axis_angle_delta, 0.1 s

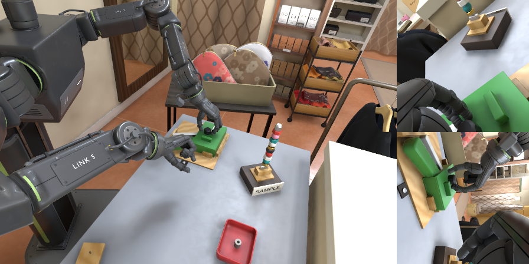R 478 -232 119, 64 -18 -75, 42 90 14, 13, tips 12 21 105, 13 58 106, 6 36 62, -8 34 55, -18 33 50. L 551 -8 56, -2 0 -100, -95 30 2, 30, tips 13 -18 105, 20 -60 106, 5 -61 105, -8 -33 55, -18 -33 49. Base. Camera 439 -676 585, 9 77 -63, 100 -6 8

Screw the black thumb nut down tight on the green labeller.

right position: 0.0 0.0 0.0; gripper: 1.3; thumb: 0.0 0.0 0.0; index: 0.0 0.0 0.0; middle: 0.0 0.0 0.0; ring: 0.0 0.0 0.0; little: 0.0 0.0 0.0
left position: 0.2 -0.1 0.1; rotation: 0.01 -0.02 1.00 33.8; gripper: 3.1; thumb: -0.1 0.0 0.0; index: 0.0 0.0 0.0; middle: 0.0 0.0 0.0; ring: 0.0 0.0 0.0; little: 0.1 0.0 0.1
base: 0.0 0.0 0.0
